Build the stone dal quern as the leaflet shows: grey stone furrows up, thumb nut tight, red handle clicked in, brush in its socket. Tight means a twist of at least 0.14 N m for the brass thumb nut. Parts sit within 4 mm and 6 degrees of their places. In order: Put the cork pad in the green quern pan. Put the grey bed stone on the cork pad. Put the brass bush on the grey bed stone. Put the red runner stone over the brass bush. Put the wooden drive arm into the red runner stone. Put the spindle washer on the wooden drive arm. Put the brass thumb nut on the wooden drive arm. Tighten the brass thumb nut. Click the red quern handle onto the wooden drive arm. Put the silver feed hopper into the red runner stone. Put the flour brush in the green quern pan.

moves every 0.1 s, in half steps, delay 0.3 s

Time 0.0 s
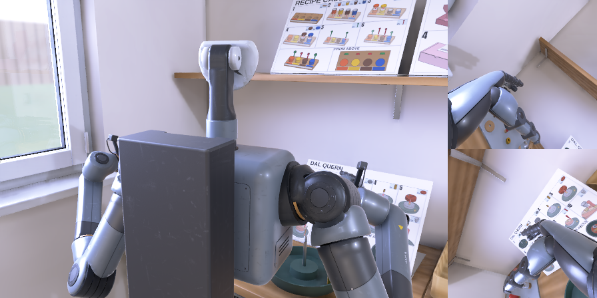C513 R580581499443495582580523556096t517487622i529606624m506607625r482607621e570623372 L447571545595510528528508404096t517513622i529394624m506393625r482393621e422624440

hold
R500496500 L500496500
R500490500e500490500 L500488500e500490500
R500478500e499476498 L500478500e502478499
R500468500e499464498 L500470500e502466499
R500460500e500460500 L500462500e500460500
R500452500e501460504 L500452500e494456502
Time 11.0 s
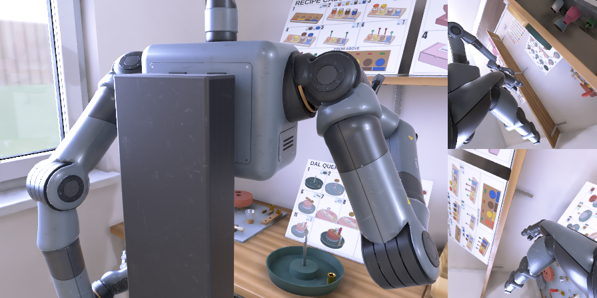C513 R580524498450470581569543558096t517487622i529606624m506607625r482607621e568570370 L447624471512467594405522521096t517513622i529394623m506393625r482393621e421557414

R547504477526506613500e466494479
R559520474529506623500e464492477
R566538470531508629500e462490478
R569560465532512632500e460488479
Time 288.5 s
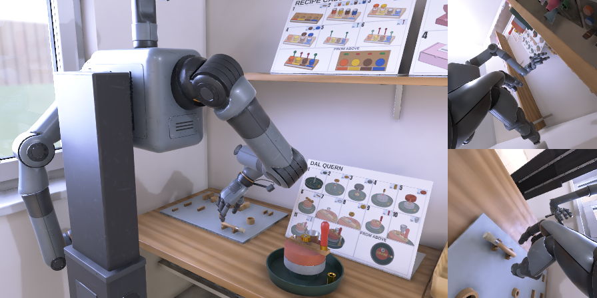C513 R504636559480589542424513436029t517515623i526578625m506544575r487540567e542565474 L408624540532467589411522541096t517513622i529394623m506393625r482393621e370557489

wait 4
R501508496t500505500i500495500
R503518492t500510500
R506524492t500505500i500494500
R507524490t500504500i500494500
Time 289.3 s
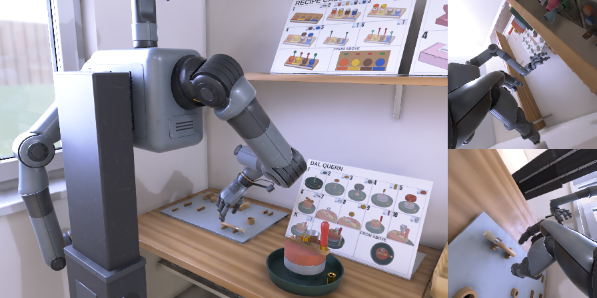C513 R504636559480588542424513436029t517515623i526577625m506544575r487540567e542565474 L408624540532467589411522541096t517513622i529394623m506393625r482393621e370557490

R507524490t500503500i500495500
R508522491t500499500i500498500
R506518495t500505499i499494498m500500499r500500499
R503514495t500501500i500499500m500500501r500500501
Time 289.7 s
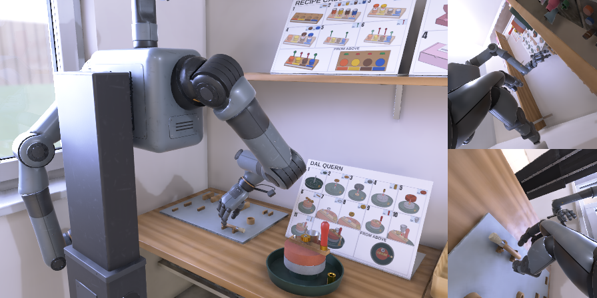C513 R505641557479588542424513436018t517523624i526570625m506544575r487540567e541566473 L408624540532467589411522541096t517513622i529394623m506393625r482393621e370557489

R503512495t500504499i500495499m500501500r500500499
R502508497t500509498i499491498m500500497r500500497
Rt500500501i500502500m500500501r500500501
Rt500497501m500500501r500500501
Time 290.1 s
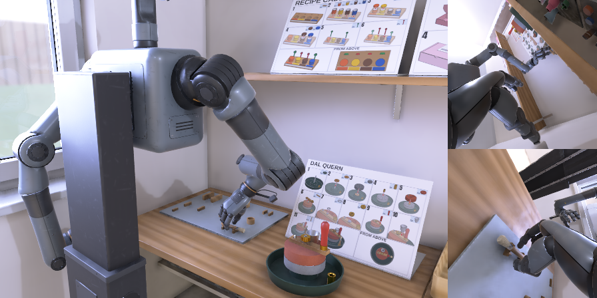C513 R507645556479588542424513436013t517525623i525566625m506544575r487540567e540566472 L408624540532467589411522541096t517513622i529394623m506393625r482393621e370557489

Rr500500502
hold
hold
Rt500506500i500497500
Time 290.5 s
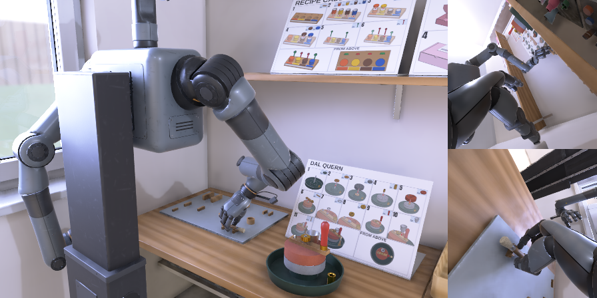C513 R507645556480588542424513436012t517527623i525566624m506544575r487540566e540566472 L408624540532467589411522541096t517513622i529394623m506393625r482393621e370557489

hold
Ri500497500
Rt500504500i500496500
Rt500504500
Rt500504500i500496500
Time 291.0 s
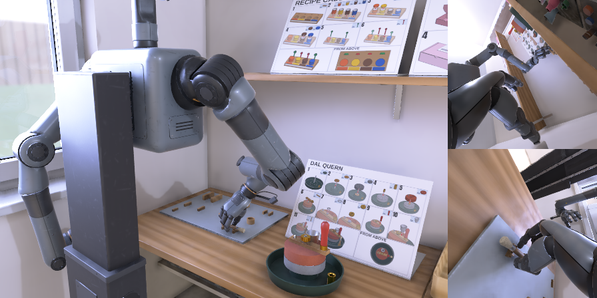C513 R507645556480588542424513436007t517530624i525565625m506544575r487540567e540566472 L408624540532467589411522541096t517513622i529394623m506393625r482393621e370557489

Rt500499500i500496500
hold
Ri500496500
Ri500496500
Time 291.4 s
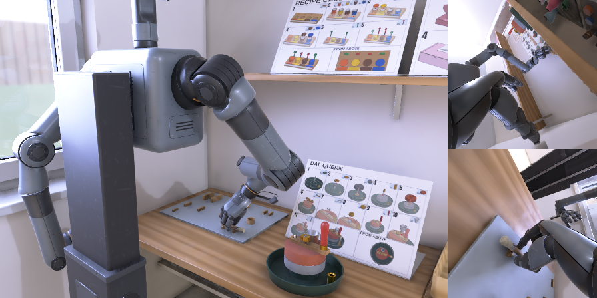C513 R507645556480588542424513436003t517533624i525560625m506544575r487540567e540566473 L408624540532467589411522541096t517513622i529394623m506393625r482393621e370557490

Ri500496500
Ri500495500
Rt501508498i500494498m500500499r500500499
Rt501516495i499488494m500500497r500500497
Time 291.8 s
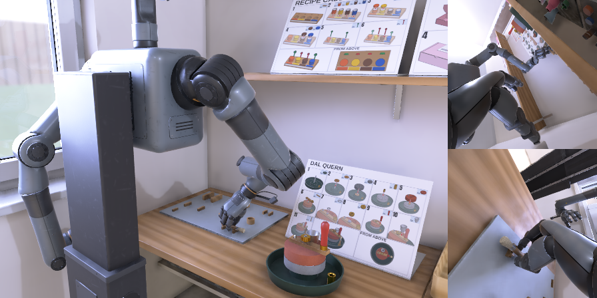C513 R507645556480588542424513436003t517531624i524556625m506544575r487540567e540566472 L408624540532467589411522541096t517513622i529394623m506393625r482393621e370557489

Rt502519494i499486493
Ri499486493m500500497r500500497
Rt503518494i499485493m500500497r500500497
Rt504519494i499483492m500500497r500500497
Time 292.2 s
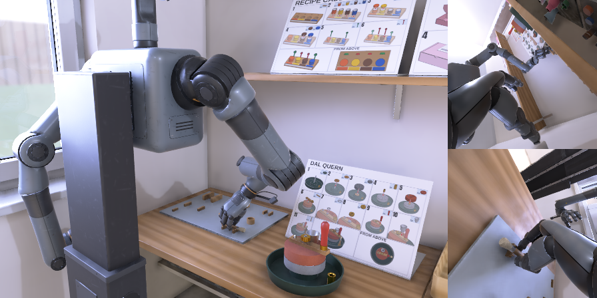C513 R507645556480588542424513436000t516533623i524554624m506544573r487540565e540566472 L408624540532467589411522541096t517513622i529394623m506393625r482393621e370557489

Rm500500497r500500497
Rm500500497r500500497
Rm500500497
R500492500m500500497r500501498
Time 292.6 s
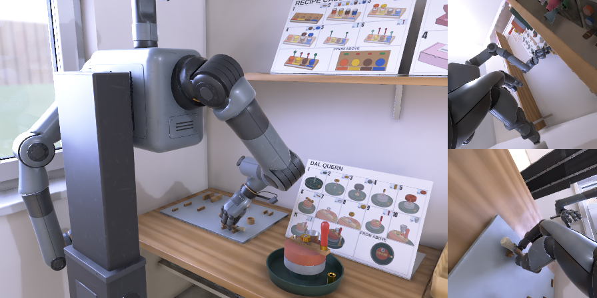C513 R507645556480588542424513436000t516534623i524553624m506544569r487540561e540566472 L408624540532467589411522541096t517513622i529394623m506393625r482393621e370557490

R500478500501498498500
R501458498m500501498r500501498
R503440495
R510434492496504502500
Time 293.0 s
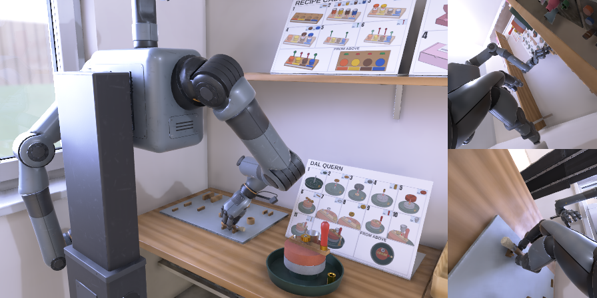C513 R507644556480588542424513436000t516534623i524554624m506544565r487541558e541566472 L408624540532467589411522541096t517513622i529394623m506393625r482393621e370557490

R518442488494510505500m500500499r500501499
R520456485490518510500
R520470485486526512500
R521476483485528514500
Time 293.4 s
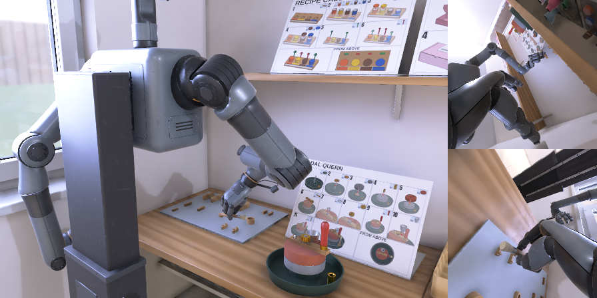C513 R508631554480589542423512437000t514535623i524554624m506545564r487542557e546563467 L408624540532467589411522541096t517513622i529394623m506393625r482393621e370557490

R526476479484528516500
R530472477484530516500
R530472477484530516500
R530474477485528514500t507518494
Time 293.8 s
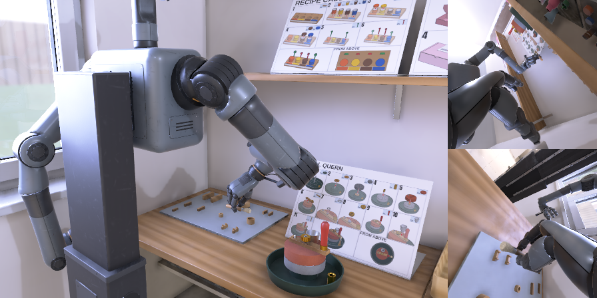C513 R513625551479591537412499452000t514535623i524554624m506545563r486543556e548562461 L408624540532467589411522541096t517513622i529394623m506393625r482393621e370557490

R532474476485528514500
R532474476484530516500
R530474477484530516500
R530472477484530513500e510484465
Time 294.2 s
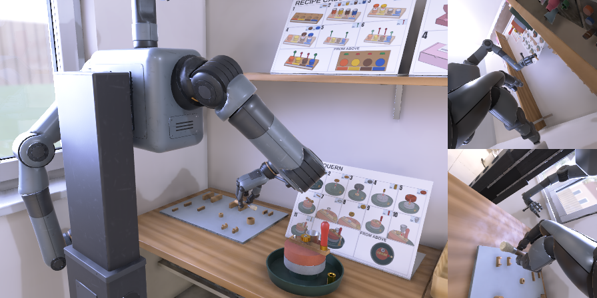C513 R520619545477592531405485474000t515535623i524554624m506545563r486543556e549561453 L408624540532467589411522541096t517513622i529394623m506393625r482393621e370557490

R530472477484530513500e510484465
R523480482489522512500e505490472
R511492491495510507500
hold
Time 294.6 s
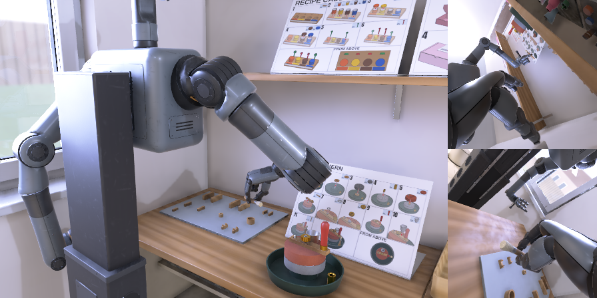C513 R527613540473593525404473499000t515535623i524554624m506545563r486543556e551558445 L408624540532467589411522541096t517513622i529394623m506393625r482393621e370557490

R499500502
hold
R504496498499502502500
R513490492495508507500
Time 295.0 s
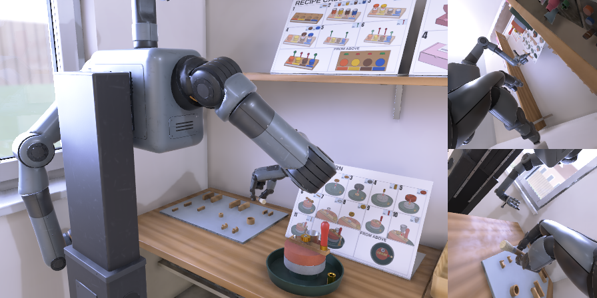C513 R529611538471593524405469508000t515535623i524554624m506545563r486543556e551557444 L408624540532467589411522541096t517513622i529394623m506393625r482393621e370557489

R520484485493512510500
R526480479489516512500
R534476475487522515500
R539474471485524519500
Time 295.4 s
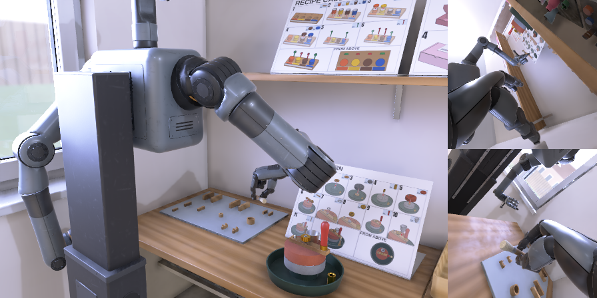C513 R530609537469592523407466512000t515535623i524554624m506545563r486543556e551556442 L408624540532467589411522541096t517513622i529394623m506393625r482393621e370557489

R543474469485526519500
R546474466485526519500
R549474461486526520500
R553476459486524520500
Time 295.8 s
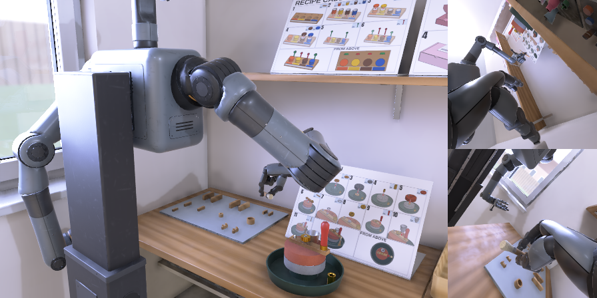C513 R538604531462590520415457531000t515535623i524554624m506545563r486543556e552553435 L408624540532467589411522541096t517513622i529394623m506393625r482393621e370557489

R549480461485524519500
R542486468485526519500t507518494
R535490473485526519500e500482476
R532492476484526520500
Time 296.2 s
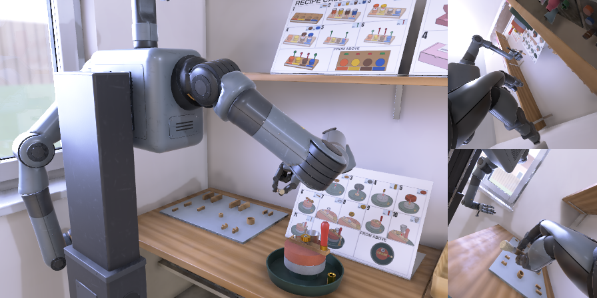C513 R549598522453586518430451551000t515535623i524554624m506545563r486543556e551549428 L408624540532467589411522541096t517513622i529394623m506393625r482393621e370557489

R533494474485526519500
R535496471486526520500
R537496467486524520500
R540496467485524519500
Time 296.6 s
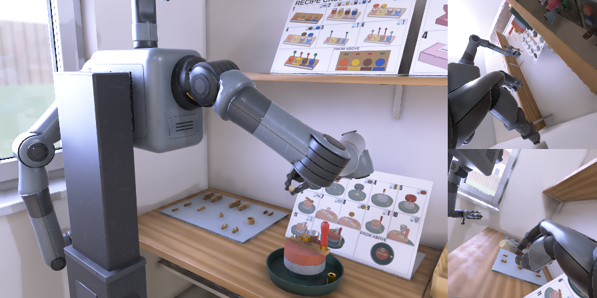C513 R556596516444581518449449570000t516534623i524554624m506545563r486543556e551546422 L408624540532467589411522541096t517513622i529394623m506393625r482393621e370557489

R541496465485526519500
R541496465485526519500
R541498465485526519500e498480482
R541496465485526519500e500478483
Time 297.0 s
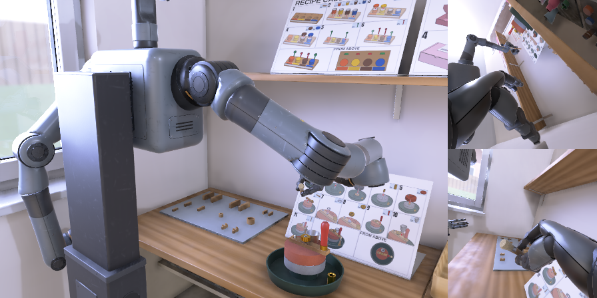C513 R564595509437575521471452583000t516534623i524554624m506545563r486543556e549544418 L408624540532467589411522541096t517513622i529394623m506393625r482393621e370557489

R541496465485524519500e499482484
R540498464485524519500e497482483
R537500465485526519500e493490483
R534502465485526519500e487500484
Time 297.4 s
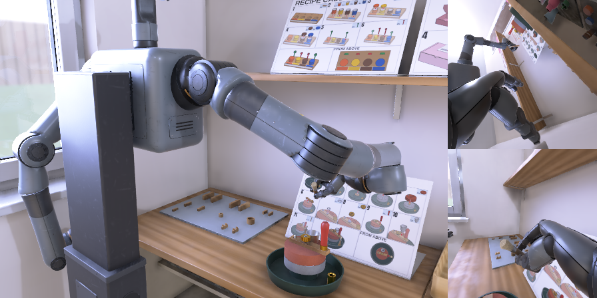C513 R573594502431568526495460592000t516534623i524554624m506545563r486543556e549539414 L408624540532467589411522541096t517513622i529394623m506393625r482393621e370557489

R531504466486526520500e484502484
R528506466485526519500e484500484
R524510468485524519500e483502483
R523512467485526519500e483502483
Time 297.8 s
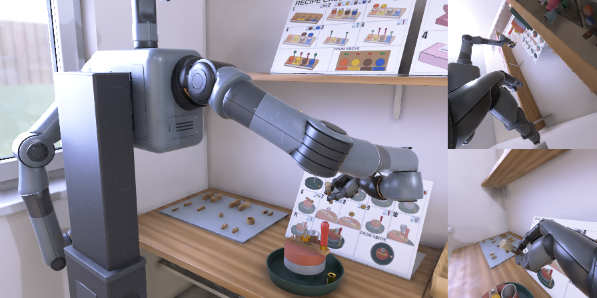C513 R581594494428561532519472594000t516534623i524554624m506545563r486543556e547538410 L408624540532467589411522541096t517513622i529394623m506393625r482393621e370557489

R523516463485526519500e485496483
R522524454485526519500e490490483
R520532450485526519500
R515536450485526519500e480506486
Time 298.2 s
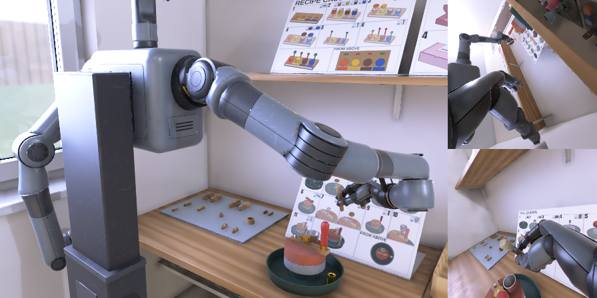C513 R587596487427555540540487591000t516534623i524554624m506545563r486543556e543538407 L408624540532467589411522541096t517513622i529394623m506393625r482393621e370557490

R509540452485526519500e476514486
R503546453485526519500e479508485
R500548454486524517500e483500486
R496550453486524517500
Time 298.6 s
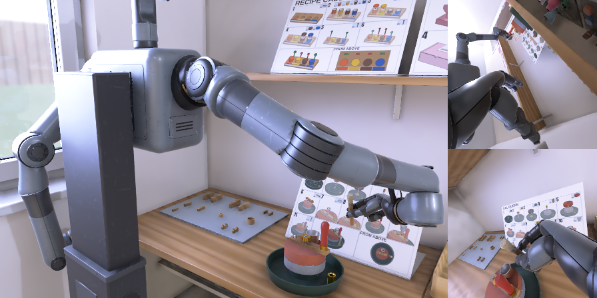C513 R591602476428549549558504581000t516534623i524554624m506545563r486543556e539539404 L408624540532467589411522541096t517513622i529394623m506393625r482393621e370557490

R495548458485526519500
R494544467485526519500
R487544476486522517500
R478550487489518512500
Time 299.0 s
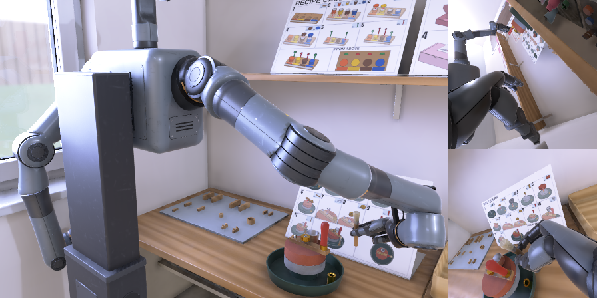C513 R590613466431545557571522568000t516534623i524554624m506545563r486543556e536539401 L408624540532467589411522541096t517513622i529394623m506393625r482393621e370557489

R471550504493512507500t507519493
R465542522
R465534529
R475522526e498506503
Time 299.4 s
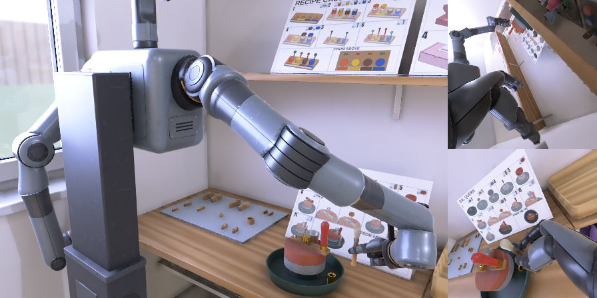C513 R587623462436543563577536553000t516534623i524554624m506545563r486543556e532541399 L408624540532467589411522541096t517513622i529394623m506393625r482393621e370557489

R483514517
hold
hold
hold
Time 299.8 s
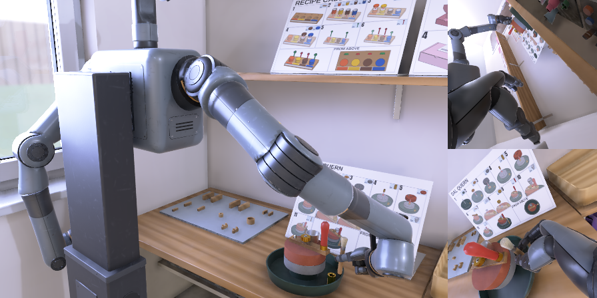C513 R581630468436543564577536552000t517534623i524554624m506545563r486543556e531543400 L408624540532467589411522541096t517513622i529394623m506393625r482393621e370557490

hold
R495500504502500497500
R491504506506500495500
R489506509507500493500
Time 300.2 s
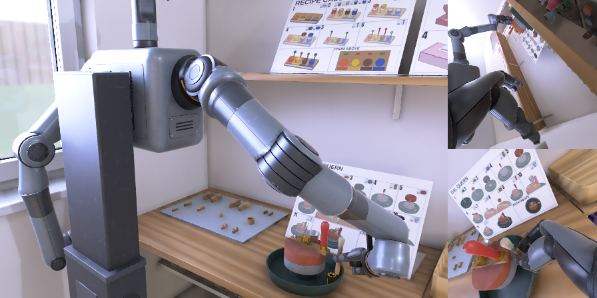C513 R580630468436544564577536552000t517534623i524554624m506545563r486543556e531543400 L408624540532467589411522541096t517513622i529394623m506393625r482393621e370557490

R488506511507500493500
R489504509506500492500
R492504504503500495500
R496502502
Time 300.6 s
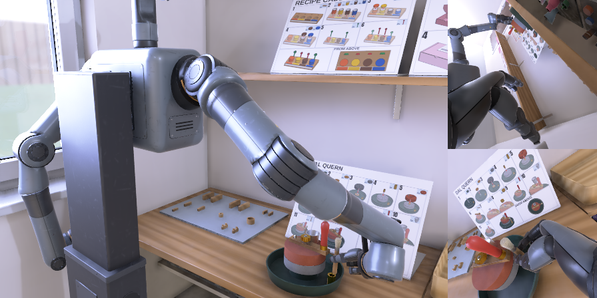C513 R578631470438544566579530554000t517534623i524554624m506545563r486543556e528545400 L408624540532467589411522541096t517513622i529394623m506393625r482393621e370557490

hold
hold
hold
hold
R500500500501500498500
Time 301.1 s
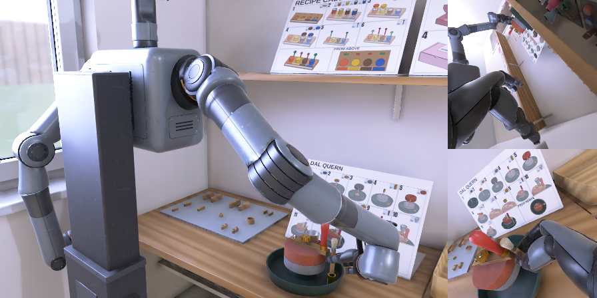C513 R577632471439544566579527555000t517534623i524554624m506545563r486543556e527546399 L408624540532467589411522541096t517513622i529394623m506393625r482393621e370557490

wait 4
R501502503
R501506503497500501500
R502510501
R500510500500500500500
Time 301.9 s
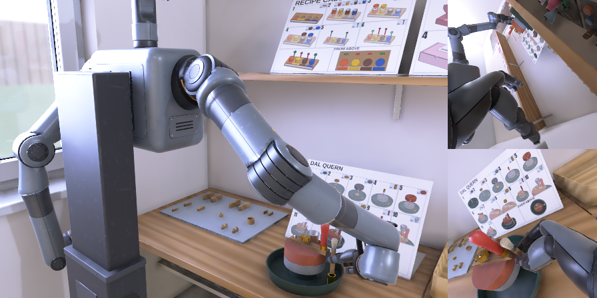C513 R577632471440544566579527555000t517534623i524554624m506545563r486543556e527547400 L408624540532467589411522541096t517513622i529394623m506393625r482393621e370557490

R500512500
R500510500
R500510500
R500510500t505518493
